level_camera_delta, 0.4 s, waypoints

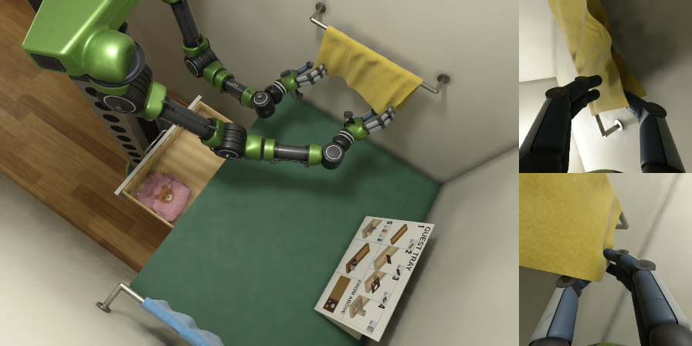R 513 991 579, 78 -54 32, -1 -51 -86, 0, tips 0 -3 146, 12 5 147, -12 5 147. L 300 1007 750, 82 -55 16, 8 39 92, 12, tips 0 15 145, 12 -13 147, -12 -15 147. Base. Camera 2170, 8 94 33, 100 -9 0

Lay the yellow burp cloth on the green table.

R500500500500500500500t500526484i500478488m500478488 L499503504500500500488t500494500i500508500m500507500 B500500500
